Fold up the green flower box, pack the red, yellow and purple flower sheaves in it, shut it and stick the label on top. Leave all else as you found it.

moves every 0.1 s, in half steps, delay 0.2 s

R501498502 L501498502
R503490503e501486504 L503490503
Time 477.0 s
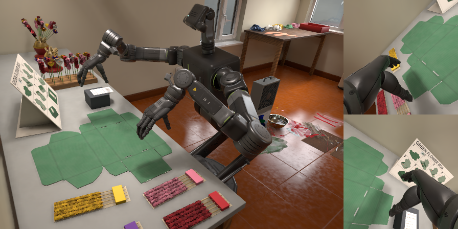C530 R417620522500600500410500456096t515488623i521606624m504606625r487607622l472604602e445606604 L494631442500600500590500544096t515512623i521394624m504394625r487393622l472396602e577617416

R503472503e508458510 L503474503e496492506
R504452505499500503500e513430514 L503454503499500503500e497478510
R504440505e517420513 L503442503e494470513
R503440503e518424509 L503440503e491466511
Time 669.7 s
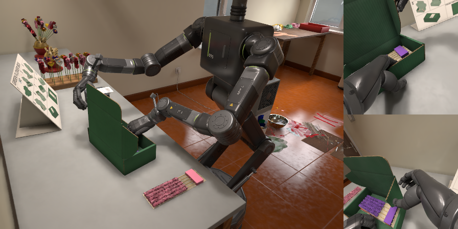C530 R422627483552565444433491427038t515520625i521574625m504573625r487573622l473575610e479608566 L468667482473594523587513548019t515470624i521436626m504437626r488436622l472434609e555613425

R494500506t499491502m500503501 Li500515495
hold
Li500516495
Rt500498500i500501500
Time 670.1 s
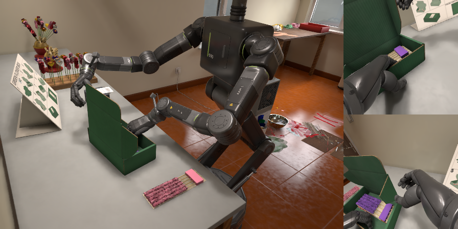C530 R419627486552565444433491427035t515522625i521572625m504573625r488574622l472576610e478606567 L468667482473594523587513548018t515470624i521436626m504437626r488436622l472434609e555613425

hold
R500498500
R501498502
Li499515494r496483504
R501498502
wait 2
R510498509504502507500t500503500i500499500m500497500r500498500l500499500 Lr497483505
R522496522509506514500t500505500i500496500m500495500r500495500l500496500e517532551 Li500515495
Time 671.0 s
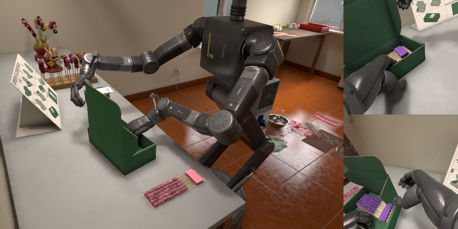C530 R419626486552565444433491427038t515520625i521573625m504574626r488574622l472576610e478607567 L468668482473594523587513548018t515470624i520437625m504437626r487436621l472434609e555613425

R536494536512512523500e530546581 Lr497482505
R549490545514516529500t501504499i500499500m500499499l500497500
R555490545517516532500t502516496i500493499m500496499 Li500515495
R559494537518516534500t500501500i500499500m500499500 Lr498482505
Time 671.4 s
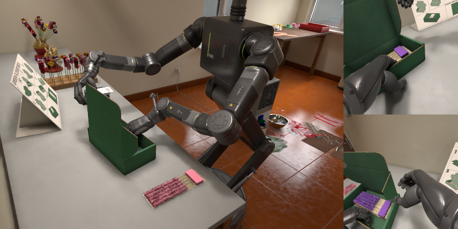C530 R424626491541574446430488430030t515525625i521570625m504569626r488570622l472572610e483614580 L468668482473594523587513548018t515470624i521437625m504437626r487436621l472434609e555613425

R561500519518516534500t500497501
R565508499517516532500t499492502
R568516475517516532500
R571526453520518533500
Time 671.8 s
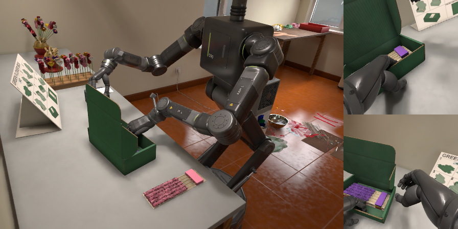C530 R434626497516587453426479436025t515528624i521568625m504568625r488569621l472571610e490620593 L468668482473594523587513548018t515470624i521436625m504437626r488436622l472434609e555613425

R573532435520518533500
R570532426518518534500
R548528416515514531500
R518522411513512525500 Li500516494r497482504
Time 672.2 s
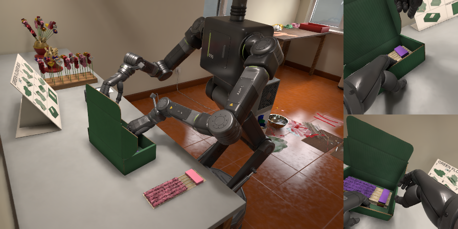C530 R447632488491593464424470442027t515526625i521568625m504568625r488569621l472571610e499628584 L468668482473594523587513548018t515470624i521436625m504437626r488436622l472434609e555613425

R483512425510508516500
R466502448e481484450
R464498483e474480486 Lr496483504
R476498504
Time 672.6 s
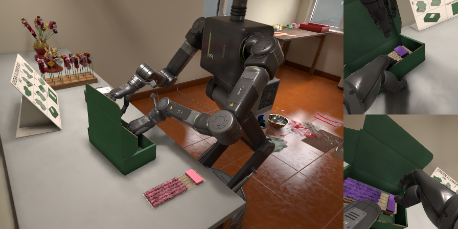C530 R449635473475593473425463445027t515526625i521568625m504568625r488569621l472571610e500629569 L468668482473594523587513548018t515470624i522436625m504437626r488436621l472434609e555613425

R484500514
R486498515 Li498516495r496482505
R487500513
R489500512
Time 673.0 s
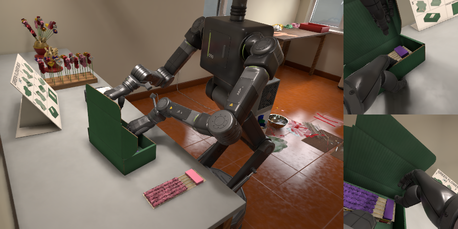C530 R445635473475593473425463445027t515526625i521568625m504568625r488569621l472571610e497628570 L468668482473594523587513548018t515470624i522437625m504437626r488436621l472434609e555613425

R492500507
R497500503
R502500495
R509500490
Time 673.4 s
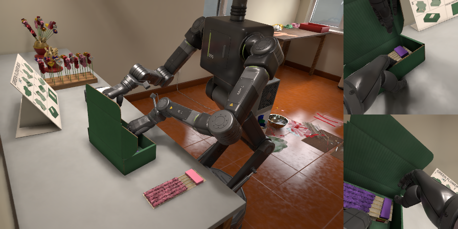C530 R443635475475593473425463445027t515526625i521568625m504568625r488569621l472571610e497627572 L468667482473594523587513548018t515470624i521437626m504437626r487436621l472434609e555613425

R514500485
R516498486 Li500516494
R522500497
R531502511
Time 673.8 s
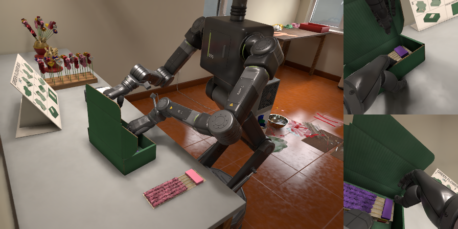C530 R445635473475593472425463445027t515526625i521568625m504568625r488569621l472571610e498628570 L468667482473594523587513548018t515470624i521436626m504437626r487436621l472434609e555613425

R539504527
R543502538 Li499516494
R538504538
R529502530
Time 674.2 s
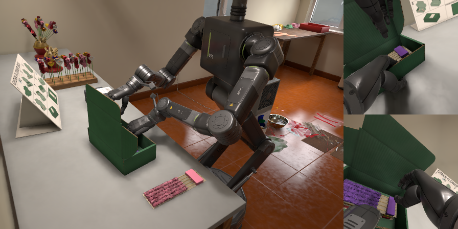C530 R451636475475593473425463445027t515526625i521568625m504568625r488569621l472571610e502631574 L468667482473594523587513548018t515470624i521437625m504437626r487436621l472434609e555613425

R515502518
hold
hold
Lr497482505
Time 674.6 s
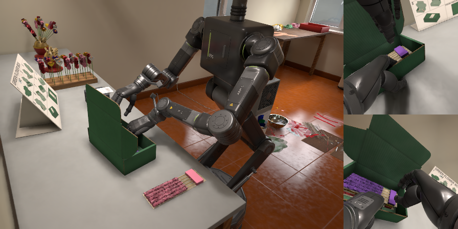C530 R457636481474593472425463445027t515526625i521568625m504568625r488569621l472571610e504632578 L468667482473594523587513548018t515470624i521437625m504437626r487436621l472434609e555613425

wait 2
R498498501498500494500 L506506504503502497500
R499496503497498486500 L504486499500500500500t500503500i500514494m500497500r497479504l501498500
R498492505496498476500 L506464492i500513494
R498490507494496470500 L509446484i500503498r500496499l500497500e506476473
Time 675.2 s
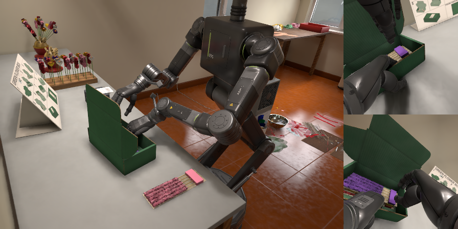C530 R457636481477593472424465445027t515526625i521568625m504568625r488569621l472571610e504632578 L468667483474594523587512548017t515470624i521440625m504437626r487431624l472434609e555613425

R498488507493496467500e476484504 L523432473503494501500i500496501r502512497e513468464
R500490506493496467500 L535428461502486499500i500489504r503515496e522470459
R500490506494496470500 L548428448504484499500i500487505r502512497e535470454
R501494504495498479500 L556434441501488497500i500489504e546466448
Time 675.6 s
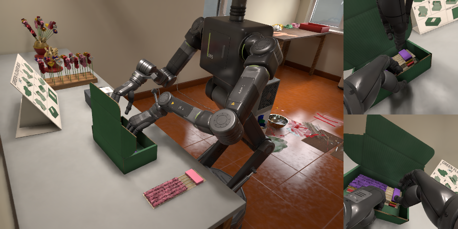C530 R457635482497595468420478445027t515526625i521568625m504568625r488569621l472571610e500629578 L471657479472593522585513551017t515472624i521447621m504434626r486424624l472431609e557608419

R508500497498500488500 L562448433497496499500e561462443
R516504490499502496500 L565460429493502498500r500501500e571456442
R528512482499504498500 L565470423491506499500e580452443
R535516478500506500500 L563472424491508499500e584448450
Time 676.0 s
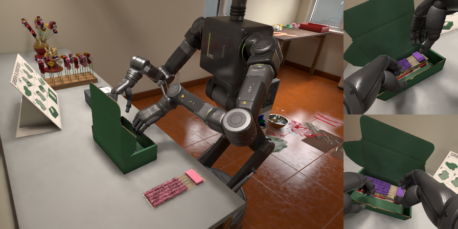C530 R458634482509593465418487444027t515526625i521568625m504568625r488569621l472571610e499629577 L481645466472594520582512556024t515472624i521434625m504434626r488433622l472431609e569601408

R537520477502506499500 L555474418490510497500e586444456
R537518477502506499500 L544472413490510497500e585440463
R537520477501506497500 L530474407489508498500e578440469
R537520477501506497500e514508485 L518476405491508499500e571442478
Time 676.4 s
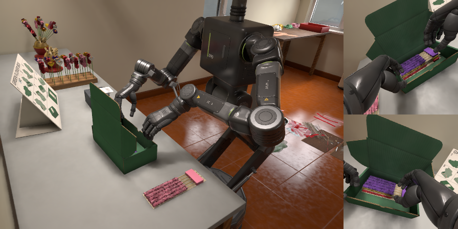C530 R464637477509593465416488447027t515526625i521568625m504568625r488569621l472571610e503632573 L493640450474595516585515550024t515472624i521434626m504434626r488433622l472431609e585590399

R537518477499506498500e499500492 L508476404491508499500
R535518478500506500500e490496495 L503478404491508499500
R528516482500506500500e492494494 L500480420491506499500
R521512487e494494494 L501486441494504500500
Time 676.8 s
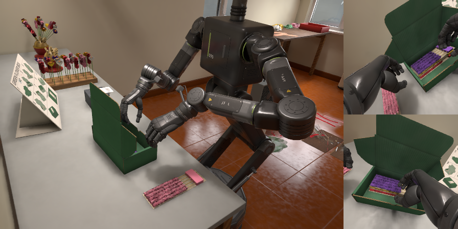C530 R471641472508593465414489451027t515526625i521568625m504568625r488569621l472571610e505633571 L496636431476596511588517545024t515472624i521434626m504434626r488433622l472431609e597580395

R511506494499502498500 L500492468
hold
hold
R501498502
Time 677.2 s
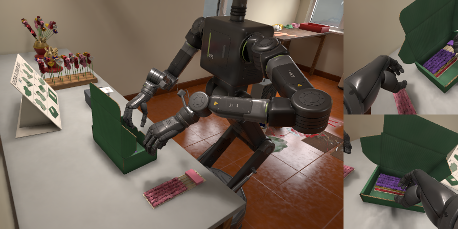C530 R475643469508593465412490453027t515526625i521568625m504568625r488569621l472571610e504632571 L496634421476597509589518542024t515472624i521434626m504434626r488433622l472431609e601577395

hold
L501498502
hold
L499498504
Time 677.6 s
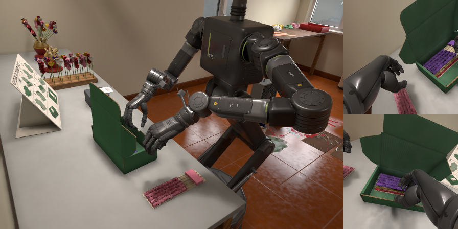C530 R475643469508593465412490453027t515526625i521568625m504568625r488569621l472571610e504632570 L496634421476597509589518542024t515472624i521434626m504434626r488433622l472431609e601577395

R499498504
hold
hold
hold
B500499501
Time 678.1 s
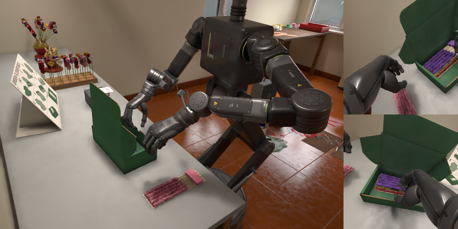C530 R475643470508593465412490453027t515526625i521568625m504568625r488569621l472571610e504632571 L496634421476597508589518542024t515472624i521434626m504434626r488433622l472431609e600577395

B500492510
B500480526
L498496507499500498500 B500466544
B501456558
B501450565
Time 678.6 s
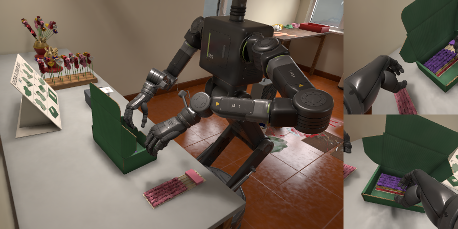C530 R476644469510594466415490449027t515526625i521568625m504568625r488569621l472571610e498632573 L499634421476597508587518546024t515472624i521434626m504434626r488433622l472431609e606577404

B501449566
B501454560
B501464548
B501478530
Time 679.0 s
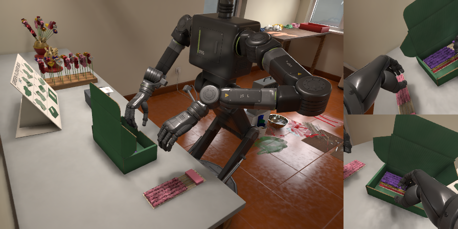C530 R477643471516593468425490434027t515526625i521568625m504568625r488569621l472571610e481632576 L509633429475597503577518561024t515472624i521434626m504434626r488433622l472431609e618577429

R504500492
L504502494
hold
hold
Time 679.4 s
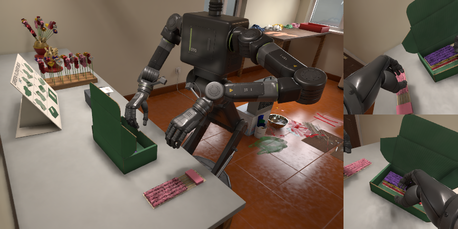C530 R478643471518593469431490429027t515526625i521568625m504568625r488569621l472571610e476632575 L513633431475597501572518567024t515472624i521434626m504434626r488433622l472431609e621577437

hold
hold
hold
hold
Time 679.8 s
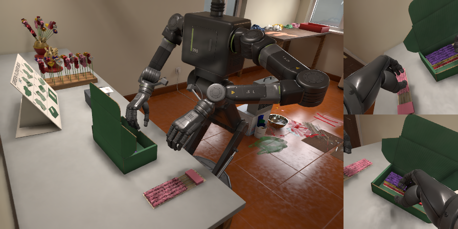C530 R479643470518593469431490429027t515526625i521568625m504568625r488569621l472571610e476632575 L514634430475597501572518567024t515472624i521434626m504434626r488433622l472431609e620577437

hold
hold
hold
hold
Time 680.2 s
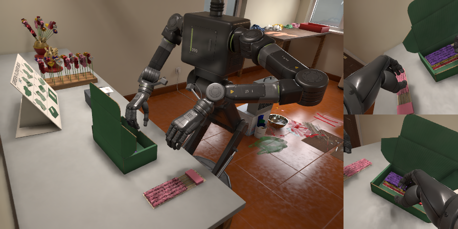C530 R479643470518593469431490429027t515526625i521568625m504568625r488569621l472571610e476632575 L513634430475597501572518567024t515472624i521434626m504434626r488433622l472431609e621577437

Le504514505
Le507526508
Le510534511
Le506534511
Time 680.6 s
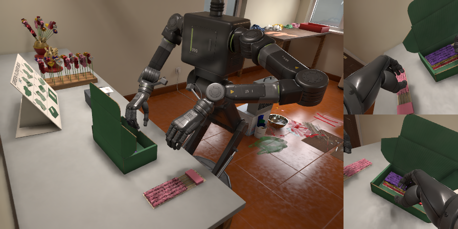C530 R478643470518593469431490429027t515526625i521568625m504568625r488569621l472571610e476632575 L513634430475597501572518567024t515472624i521434626m504434626r488433622l472431609e621579437

Le505536513
Le507538515
Le503538516
Le503540516
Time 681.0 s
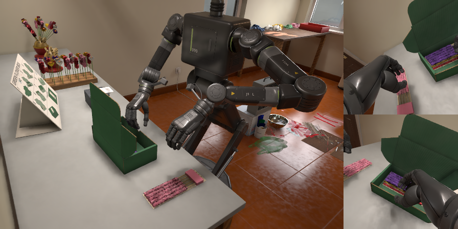C530 R478643470518593469431490429027t515526625i521568625m504568625r488569621l472571610e476632575 L513634430475597501572518567024t515472624i521434626m504434626r488433622l472431609e622586440

hold
Le501518508
hold
hold
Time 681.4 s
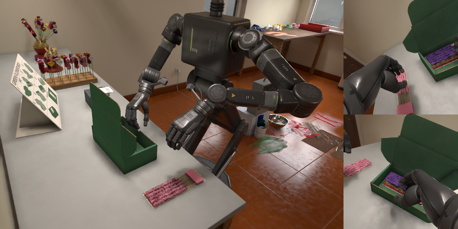C530 R478644470518593469430490429027t515526625i521568625m504568625r488569621l472571610e476632575 L513634430475597501572518567024t515472624i521434626m504434626r488433622l472431609e622592442

hold
hold
R508532506500508500500t500501500i500501500r500499500l500498500 L489494493499502504500i500501500m500501500r500501500l500501500
R513564508500514500500t500502500i500498500m500498500r500498500 L479492482499504509500t500499500
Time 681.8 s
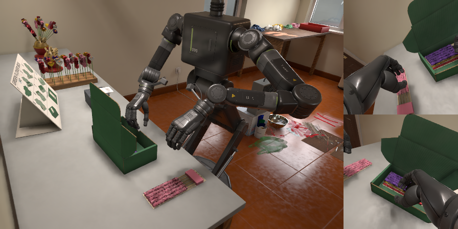C530 R478643470518593469431490429027t515526625i521568625m504568625r488569621l472571610e476632575 L513634430475597501572518567024t515472624i521434626m504434626r488433622l472431609e622592442

R513578508t500505499i500499500m500499500 L464488468496506514500
R504566505t501512497i500495499m500497499r500496500l501497500 L454486459496506518500
R501558502t500502500i500497500m500498500 L448484454496506520500
R501552504t501507498i500496499m500497499l500497500 L448486452496508520500
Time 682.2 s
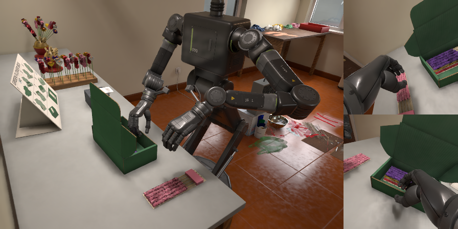C530 R480656471516593468426490433021t515531624i521567625m504566625r488567621l472569610e482636579 L507632425467594501573525564022t515472624i521435626m504435626r488434622l472432609e620594442

R504542505t499496502i500501501m500499501 L448484452496508520500
R507532508t500502500i500499500m500499500 L448484452496508520500
R507522508t501515495i500492498m500496499e503502508 L448486454496506520500
R504518507t500501500i500499500m500499500 L445488457496506520500
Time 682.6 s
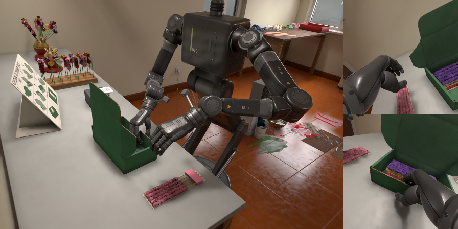C530 R481665472516593468426490433017t515533624i521565625m504564625r488564621l472566610e485637582 L496629415455589501572536559022t515472624i521435626m504435626r488434622l472432609e614596441

R501516504t499494502i500500501 L441492463496506520500
R501518502t499488503 L437494471496506518500
R501520504 L436496492496506514500
R501524504r499500501 L441498512497504510500
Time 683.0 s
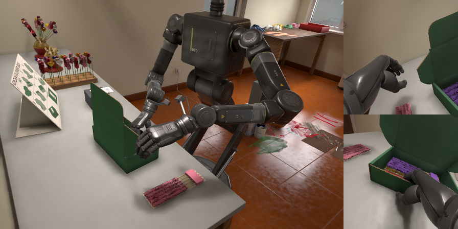C530 R482668472515593468426489433015t515533624i521563626m504563625r488564621l472566610e485637582 L485628407444583502570546555022t515472624i521435626m504435626r488434622l472432609e604598440

R502524506 L460500524501498502500
L481502524502490499500
Rr499502502 L494500525503484497500
L498502530504480494500
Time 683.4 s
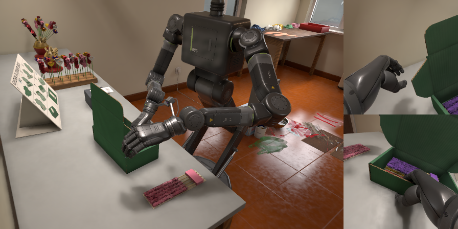C530 R481668472514594468427488433018t515530624i521563626m504563625r488563620l472566610e485637582 L476627410441581501568548556022t515472624i521435626m504435626r488434622l472432609e597603441

L503502539506474492500
L510504547508468491500e488546534
Rr498503502 L510504549508466491500e482544534
Rr498503503 L503502547508468491500
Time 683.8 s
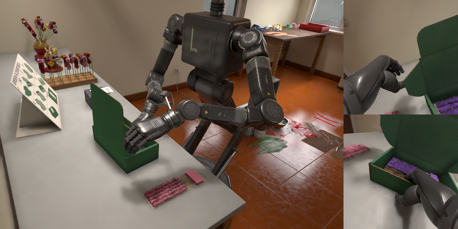C530 R481668472514594468427488433018t515530624i521563626m504563625r488563621l472566610e485637582 L478628417445583495559543568022t514471624i521435626m504435626r488434622l472432609e596613448

L495502546506474492500
L488502544504482494500t502501501
Rr499504503 L481502542503490497500t503501501
L476502536t503504501i500497500m500497500r500497500l500498500
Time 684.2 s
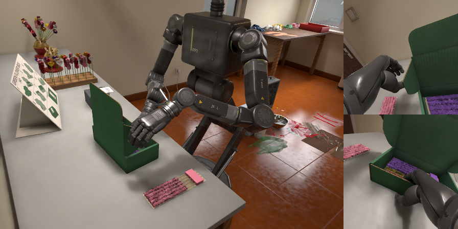C530 R481668472514594467427488433018t515530624i521563626m504563625r487563621l472566610e485637582 L479629425450586489548538579022t513471624i521435626m504435626r488434622l472432609e590619453

L479502520509510501500t503510500i500491500m500491500r500492500l500492500
L486498503518522504500t502515500i500488500m500488500r500489500l500489500
Rr498505503 L492496490525528506500t502515499i500491500r500491500
L492494490528528507500t503513499
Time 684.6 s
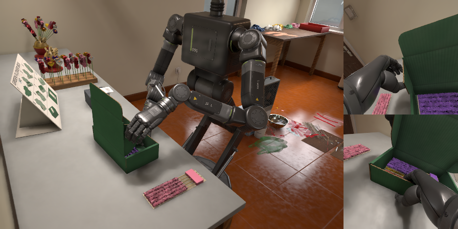C530 R481668472514593467427488433018t515530624i521563626m504563625r488563621l472566610e485637582 L476629430449586496551533579037t514479625i521427626m504427626r488427622l472425610e588620454

L491496492528526507500
L490494491526526508500
Rr499506503 L492496490526528508500t503501501
L492496490528528507500t503499501
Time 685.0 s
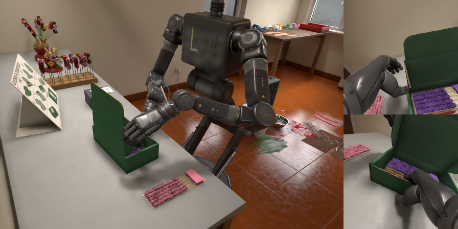C530 R481668472514593467427487433018t515530624i521563626m504563625r487563621l472566610e485638582 L474628429447582521564522574053t515490623i521423626m504422626r488422622l472421609e591613448

L492496488528526507500t503497501
Rr498507503 L490496491528526507500t502496500
L490496491529526509500t502496500
L489496491526526508500t501495500
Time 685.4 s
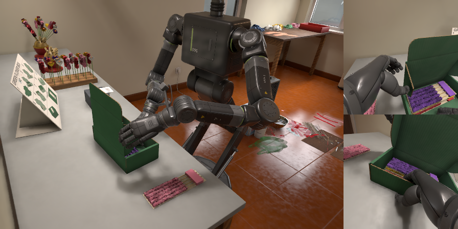C530 R481668472514594467427488433018t515530624i521563626m504563625r488563621l472566610e485638582 L473627427449574545576513564051t516489624i521423626m504422626r488422622l472421609e590608444

Rr498507503 L490496497517516507500
Lt501496500
Rr498508503
L498500501499500498500t501497500
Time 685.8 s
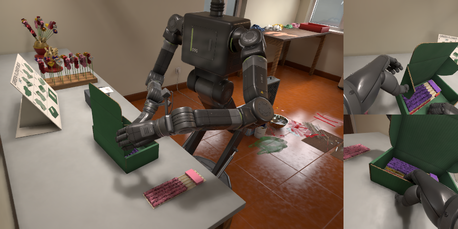C530 R481668472514594467427488433018t515530624i521563626m504563625r487563621l472566610e485638582 L472626427452565559583510556048t515485624i521423626m504422626r488422622l472421609e585608444

Lt501497500
hold
L496500501500500500500
Rr499508503 L496500506502498499500
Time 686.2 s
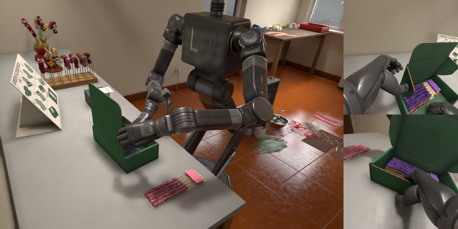C530 R482668472514594468427488433018t515530624i521563626m504563625r487563621l472566610e485637582 L473626427453565559583509555046t515483624i521423626m504422626r488422622l472421609e585608444

L493500515504496494500e502492495
L489500525506496494500t501496500i500502500m500501500r500503500l500502500e502492495
Rr498509503 L487498530503498497500t501485498i500509499m500505499
L485500530500500500500t503474494i500515497m500508498r500506500l500505500
L482500529497500503500t505462485i499522494m501513496r500504500
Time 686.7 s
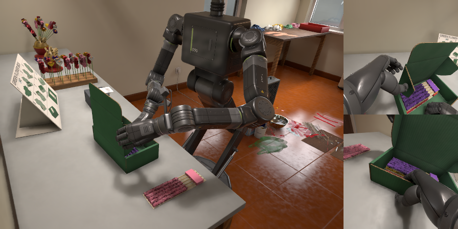C530 R482668472514594468427488433018t515530624i521563626m504563625r488563621l472566610e485637582 L472626430454565560582506557042t514480624i521424626m504423626r488423622l472422609e586607444

L482500527497500503500t506464483i499521494m501512497r500505500l501506500
Rr498509504 L481500525497500503500t505474487i500519494m500510498r500504500
L482502523497502503500t503482492i500521493m500509499r500508500l500508500
L484502520t502485494m500508499r500508500l500508500
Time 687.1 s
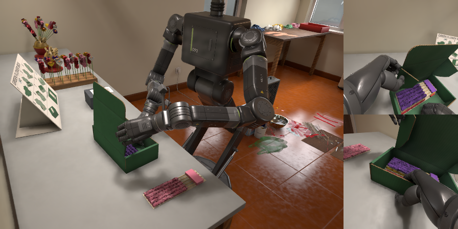C530 R481668472514594468427488433018t515530624i521563626m504563625r487565621l472566610e485637582 L470626434452565559581508558003t516454617i520436623m505436622r488429622l472427609e586608444

Rr499506503 L486502515i500519494m500508498r500507500l500507500
L487500511t502487495i501514496m500507498r500506500l500505500
L496502514497502503500t502494498i501509498m500505499
Rr500505503 L508506523489502512500t500501501i500505499m500502500
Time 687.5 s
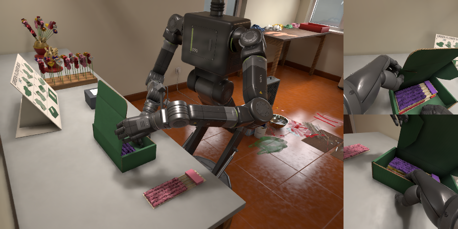C530 R481668472513594468426487433018t515530624i521563626m504563625r487566622l472566610e485637583 L468626436451565558581510557000t515454619i520440623m504439623r488438622l472436610e584609445

Rr500504503 L517512532482502521500t500505502i499502500m500501500r500502499
L523514537477502527500t500508503i500501500m501500500r500501499
L525516536477502527500t501507502i500499500m500499500
Rr500503503 L524520534477502527500t501505501i500499500m500498500r500499500
